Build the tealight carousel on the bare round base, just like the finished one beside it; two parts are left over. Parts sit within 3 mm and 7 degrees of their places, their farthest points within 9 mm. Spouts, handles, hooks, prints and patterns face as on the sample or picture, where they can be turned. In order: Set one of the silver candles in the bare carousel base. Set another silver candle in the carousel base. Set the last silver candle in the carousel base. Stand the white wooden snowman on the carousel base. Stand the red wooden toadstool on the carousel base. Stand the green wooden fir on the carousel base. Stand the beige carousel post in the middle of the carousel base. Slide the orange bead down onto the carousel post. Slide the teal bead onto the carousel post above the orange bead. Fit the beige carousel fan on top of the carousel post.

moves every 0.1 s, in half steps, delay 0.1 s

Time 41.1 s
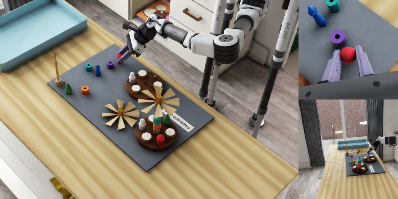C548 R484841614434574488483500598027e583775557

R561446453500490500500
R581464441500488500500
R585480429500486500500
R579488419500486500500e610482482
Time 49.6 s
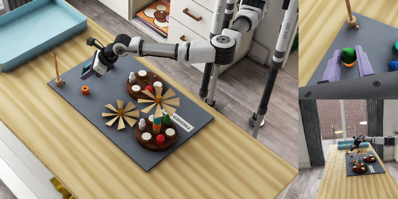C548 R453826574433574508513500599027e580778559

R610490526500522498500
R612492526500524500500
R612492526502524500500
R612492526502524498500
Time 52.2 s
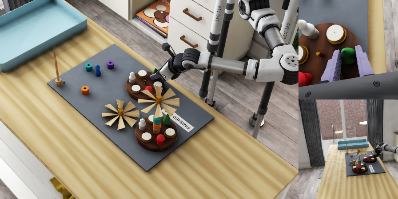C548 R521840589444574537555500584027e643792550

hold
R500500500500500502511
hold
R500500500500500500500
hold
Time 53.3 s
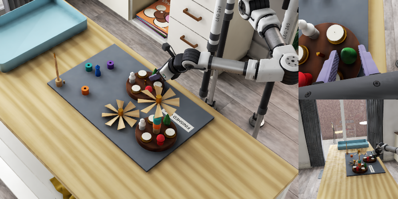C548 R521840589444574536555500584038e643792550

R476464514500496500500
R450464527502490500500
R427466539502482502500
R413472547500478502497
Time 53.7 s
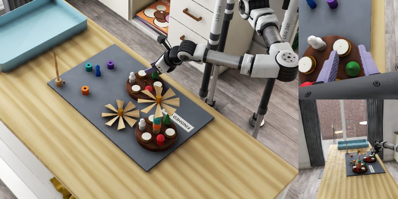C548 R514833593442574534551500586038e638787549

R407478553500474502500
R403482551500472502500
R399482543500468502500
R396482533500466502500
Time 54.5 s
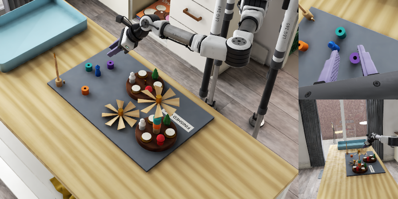C548 R472824607431572507510500599035e592775553

R399484449500466502500
R405484439500468502500
R409486433498470502500
R413486431498474502500e441496541
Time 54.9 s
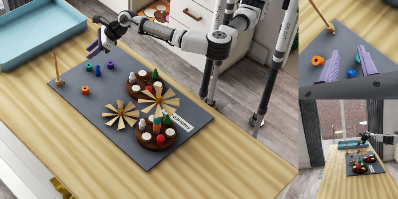C548 R453821599430571494490499599035e575775561

R423488437498480502500
R435488447498484502500
R455494463500490500500
R474498474500494500500
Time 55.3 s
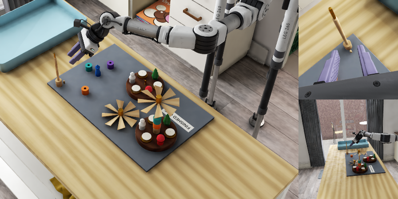C548 R435818586431571482474499597035e564775570

R490500486
hold
R500502498
hold
R498502498
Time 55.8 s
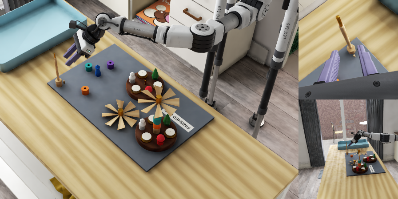C548 R433817584432571481472499596035e561776572

R490508496
R478516492
R464526489
R458532487
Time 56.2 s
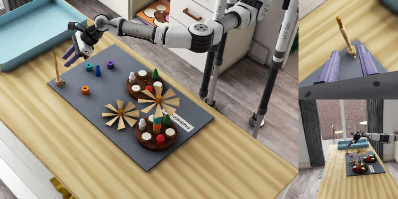C548 R431819583432571481472499596035e559777573

R460530489
R468524490
R478514494
R488510496
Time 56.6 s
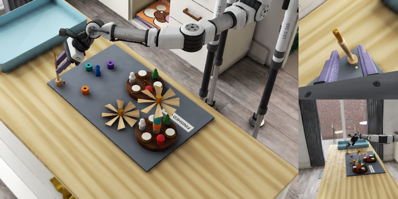C548 R423825580432571481472499596035e553782580

R494504496
hold
hold
R500500500500500500465
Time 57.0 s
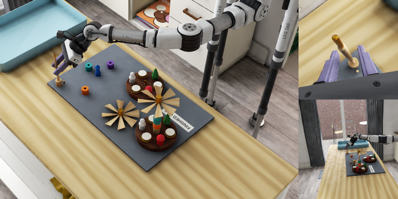C548 R421826580432571481472499596035e551783581

R500500500
hold
hold
hold
hold
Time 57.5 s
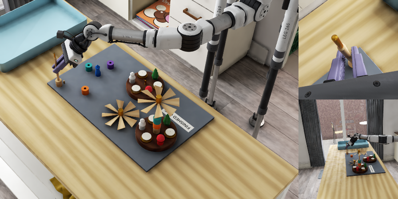C548 R421826580432571481472499596009e551783581

hold
hold
R500484500
R502470500
R514456500
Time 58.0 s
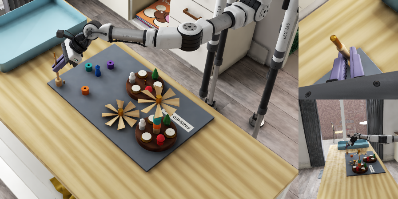C548 R421824580432571481472499596008e551783581

R532454500
R564454497500502500500
R590460497
R606468496500504500500
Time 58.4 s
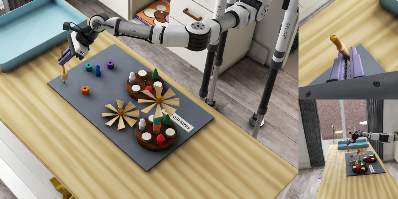C548 R430815580431570481473500596008e557777575

R608474498500504498500
R610478498500506498500
R610478500
R612478498500506498500
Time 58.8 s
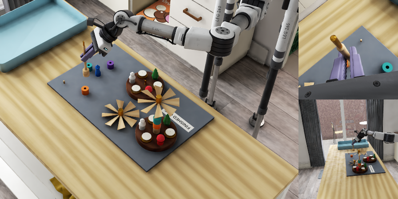C548 R453810579431570483476500597008e577771561

R610478498502506498500
R610478498502506500500e604478471
R610478498500506500500
R610480498500506498500
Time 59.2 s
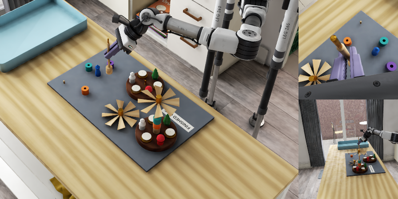C548 R476805579430570485480500598008e598766553

R610484498500506498500
R610496498
R606512498502504500500
R582534499502504500500
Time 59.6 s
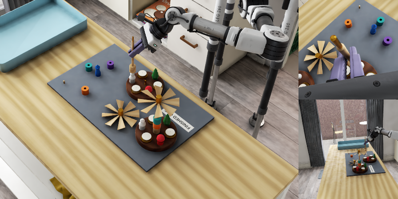C548 R499803578430571487483501599008e621764550

R554550499
R528550500
R512536500
R502516500
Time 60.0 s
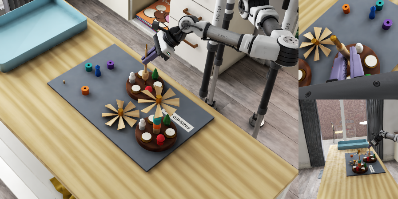C548 R509812578430571489484500599008e634770550

hold
R500500500500502500500
hold
hold
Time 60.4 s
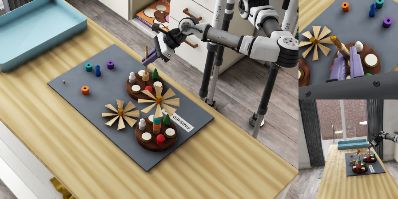C548 R510813578430571489485500599008e635771550

R500504500
R500508500
R500512500
R500514500
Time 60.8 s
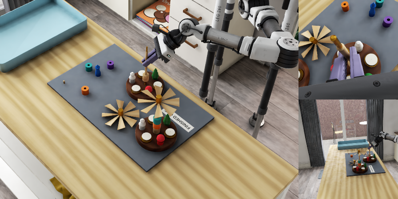C548 R510814578430571489485500599008e635772550

R500514500
R500514500
R500512500
hold
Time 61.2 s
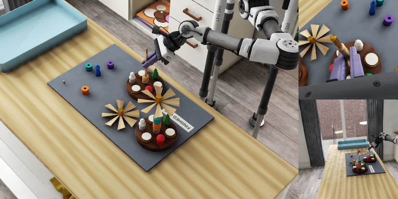C548 R510817578430570489485500599008e635774550

hold
R500514498
R500522498
R500528500
R498532500e496506498
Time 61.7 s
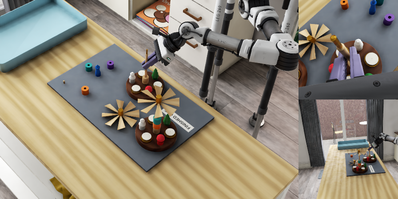C548 R510818578430570489485500599008e635775549

R498530500e496506498
R500526498
R500520498
hold
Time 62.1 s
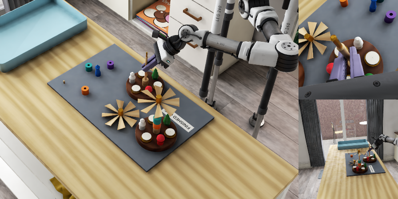C548 R509821578429570489485500599008e635776549

hold
R500516498
R500510498
R498504498
R500498498
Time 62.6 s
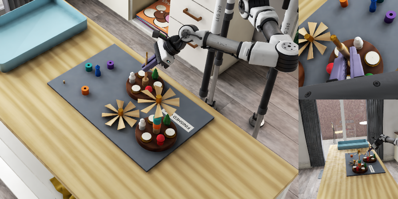C548 R510821578429570489485500599008e635776549

hold
R500498500
hold
hold
R500498500498500500517
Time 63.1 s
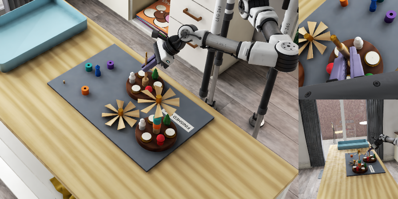C548 R509821578430571490485500599008e634776549

hold
hold
hold
hold
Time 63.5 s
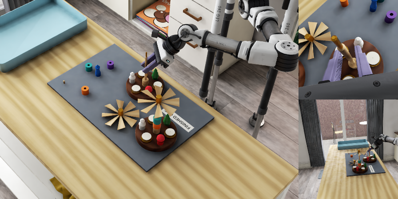C548 R509821578430571489485501599025e634775549

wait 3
R500486500
R500468500
R494442498500502500500
R482424496500504500500
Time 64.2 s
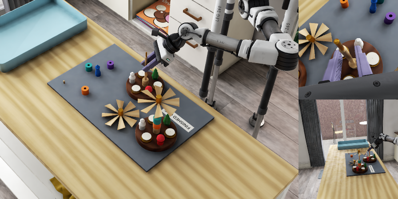C548 R509818578430571489485501599025e634773550

R456422495500508500500
R432434491500510500519
R410464487502510500500
R398490483500510500500
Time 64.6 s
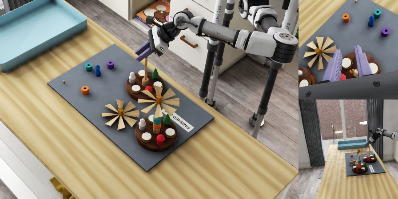C548 R501803577430571493490501600025e628766550

R396514483500512500500
R396524483500512500500
R398534485500512502500
R402540485500512502500
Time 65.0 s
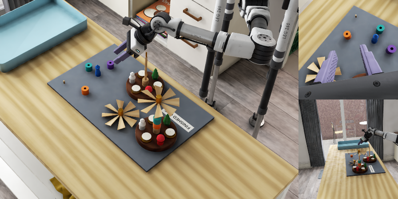C548 R480803574430571499499500600044e608769550

R410554485500512500500
R418568487500512500500
R434584491498510502500
R450594493498510502500
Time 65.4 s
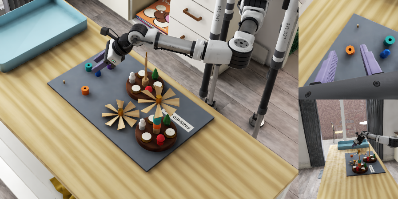C548 R460813571430571506508499600044e591778553

R470590494500508500500
R484578498500506500500
R494554500
R498534500
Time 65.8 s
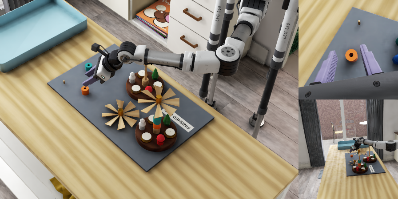C548 R453831570430571510514500599044e584789556

R500516500
hold
hold
hold
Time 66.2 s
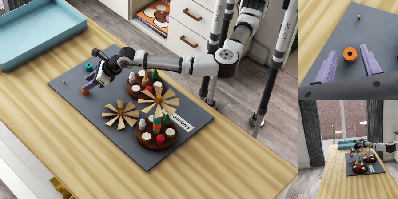C548 R452836570430571510514500599044e584792556

R498508500
R494520500
R490532502
R490536500
R490532500
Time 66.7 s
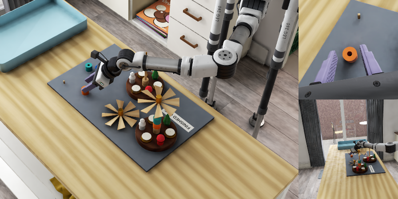C548 R451839570430571510514500599044e583793557

R492526502
R494518502
R498512500
hold
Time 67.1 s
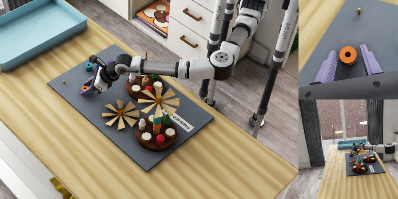C548 R449845571430571510514500599044e581796558

hold
R500500500500502500480
hold
R500500500500500500500
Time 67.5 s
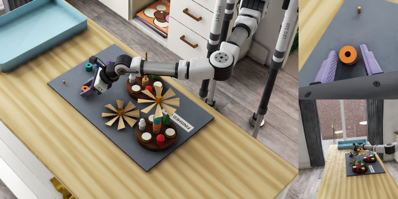C548 R449846571430571510514500599044e581797558

hold
hold
hold
hold
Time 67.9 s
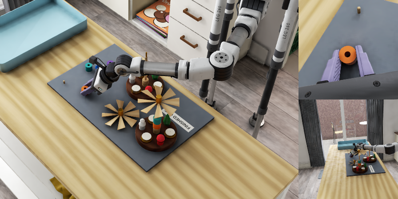C548 R449846571430571510514500599028e581797558

R500500500500500500495
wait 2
R500486500
R500470500
R504442500500498500500
R512420502500494500500
R524406502500492500500
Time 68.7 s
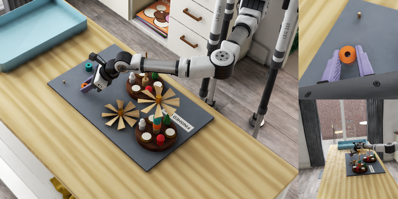C548 R450840571430571510514500599028e581794557

R538404505500492500500
R554410505500490500500
R566418509500488500500
R578430509500488498500
